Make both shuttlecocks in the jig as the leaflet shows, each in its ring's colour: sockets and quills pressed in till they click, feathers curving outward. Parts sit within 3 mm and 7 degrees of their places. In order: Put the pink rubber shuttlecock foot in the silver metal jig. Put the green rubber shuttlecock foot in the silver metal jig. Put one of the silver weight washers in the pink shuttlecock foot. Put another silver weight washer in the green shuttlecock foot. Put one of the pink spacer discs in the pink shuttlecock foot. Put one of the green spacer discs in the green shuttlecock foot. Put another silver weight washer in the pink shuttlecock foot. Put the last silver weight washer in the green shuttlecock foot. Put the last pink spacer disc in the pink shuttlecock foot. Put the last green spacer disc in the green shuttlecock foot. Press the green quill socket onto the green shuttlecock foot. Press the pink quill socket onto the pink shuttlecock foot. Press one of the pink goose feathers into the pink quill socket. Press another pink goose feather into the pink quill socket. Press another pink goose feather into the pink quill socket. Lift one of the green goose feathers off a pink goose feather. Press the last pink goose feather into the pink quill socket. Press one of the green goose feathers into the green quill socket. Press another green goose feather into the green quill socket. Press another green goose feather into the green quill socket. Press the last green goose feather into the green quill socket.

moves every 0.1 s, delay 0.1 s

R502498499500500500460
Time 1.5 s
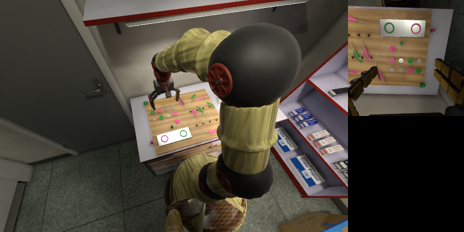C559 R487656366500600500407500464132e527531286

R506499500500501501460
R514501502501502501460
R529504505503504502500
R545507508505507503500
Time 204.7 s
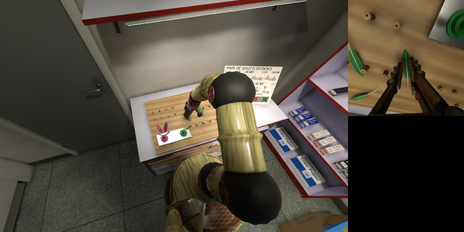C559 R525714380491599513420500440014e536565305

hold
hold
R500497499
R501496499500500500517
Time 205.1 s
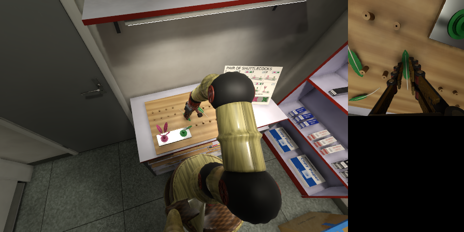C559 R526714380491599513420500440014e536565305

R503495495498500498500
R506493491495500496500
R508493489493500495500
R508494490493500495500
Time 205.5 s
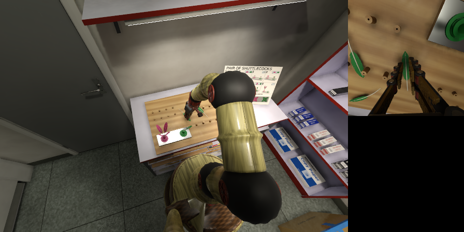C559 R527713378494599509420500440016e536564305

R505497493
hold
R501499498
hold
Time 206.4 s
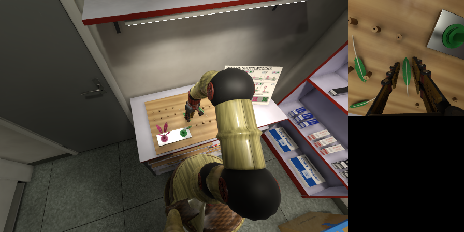C559 R529713376498600503421501439031e535564306

R500507500
R500506499
R500504499
R500500499500500500500
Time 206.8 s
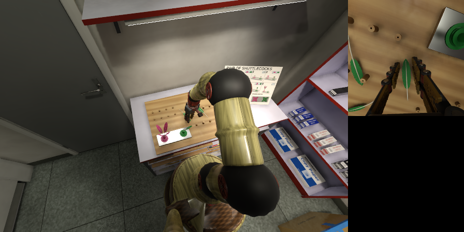C559 R529716376498600503421501439031e535565308

R500499499500500500486
hold
hold
hold
hold
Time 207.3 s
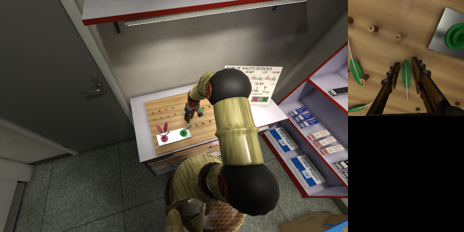C559 R529716376498600503421500439030e535565308

hold
hold
hold
hold
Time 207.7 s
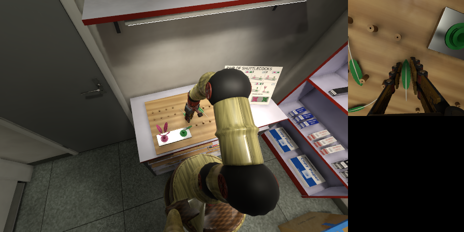C559 R529716376498600503421500439021e535565308

R501497499500500500495
R501494499
R500488500
R500483500
R500483499
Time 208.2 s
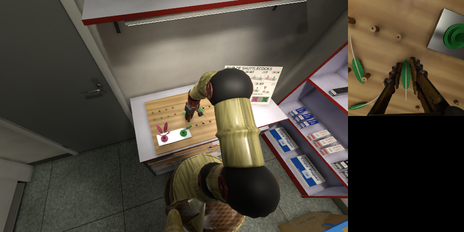C559 R529712376498600503421501439021e535563306

R500487499
R500492499
hold
hold
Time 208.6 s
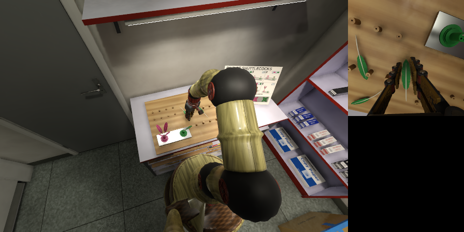C559 R529709376498600503421500439021e535562304

R501499499
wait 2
R500493498500498500500
R500486497499496498500
R498477494495489493500
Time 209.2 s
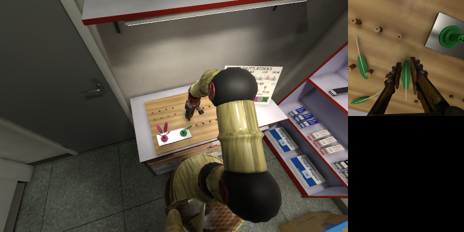C559 R529707375499600502422501437021e535560303

R497471490492481488500
R496468486490472482500
R496469482489466478500
R496470482490464475500
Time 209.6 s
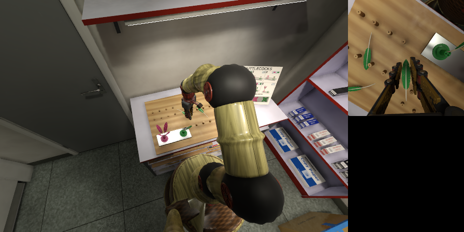C559 R527695370522597494450506413021e529556300

R496470483492465474500
R496469483494464474500
R495468483497464474500
R496470484500465476500
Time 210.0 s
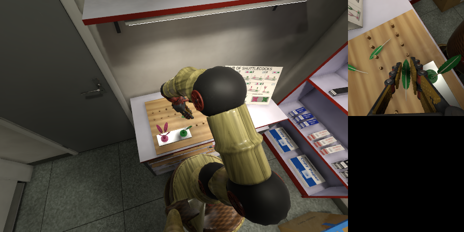C559 R525683363556583507501507400021e522553292

R496473486502467478500
R496473487503467480500
R496472486505466480500
R495471485508463481500
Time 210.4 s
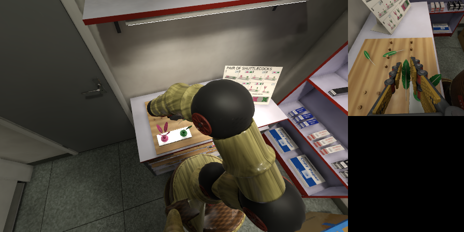C559 R523672358567563540548504413021e523550279

R494471485509461482500
R494478486509465485500
R495487489508471488500
R497500493506480492500
